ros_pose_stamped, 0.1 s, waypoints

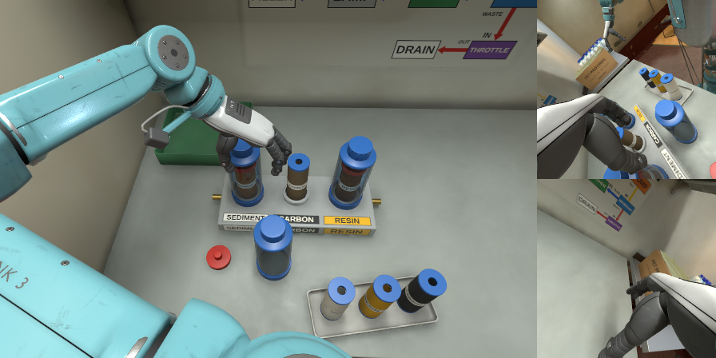R 460 -106 258, 0 0 -100, 100 0 0, 96, tips 15 -12 123, 21 106 124, 4 106 125. L 332 464 239, 0 0 -100, -50 86 0, 62, tips 15 -8 124, 21 -85 125, 4 -86 125. Base. Camera 71 256 671, 48 32 -82, 53 -85 -2
right_pose: {position: {x: 0.4601, y: -0.1056, z: 0.2580}, orientation: {x: 0.707, y: 0.707, z: 0.000, w: 0.000}}
right_gripper: {position: 0.0960}
right_thumb: {thumb_x: 0.0150, thumb_y: -0.0120, thumb_z: 0.1231}
right_index: {index_x: 0.0212, index_y: 0.1056, index_z: 0.1243}
right_middle: {middle_x: 0.0040, middle_y: 0.1063, middle_z: 0.1253}
left_pose: {position: {x: 0.3316, y: 0.4642, z: 0.2388}, orientation: {x: -0.261, y: 0.965, z: 0.001, w: 0.001}}
left_gripper: {position: 0.0622}
left_thumb: {thumb_x: 0.0152, thumb_y: -0.0083, thumb_z: 0.1242}
left_index: {index_x: 0.0212, index_y: -0.0853, index_z: 0.1254}
left_middle: {middle_x: 0.0040, middle_y: -0.0859, middle_z: 0.1250}
base: {forward: 0.0000, left: 0.0000, turn_left: 0.000}

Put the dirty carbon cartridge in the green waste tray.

right_pose: {position: {x: 0.4603, y: -0.1054, z: 0.2580}, orientation: {x: 0.707, y: 0.707, z: 0.000, w: 0.000}}
left_pose: {position: {x: 0.4331, y: 0.4278, z: 0.2170}, orientation: {x: -0.380, y: 0.925, z: 0.000, w: 0.001}}
left_gripper: {position: 0.0625}
left_thumb: {thumb_x: 0.0153, thumb_y: -0.0080, thumb_z: 0.1242}
left_index: {index_x: 0.0212, index_y: -0.0855, index_z: 0.1254}
left_middle: {middle_x: 0.0039, middle_y: -0.0857, middle_z: 0.1250}
base: {forward: 0.0000, left: 0.0002, turn_left: -0.001}
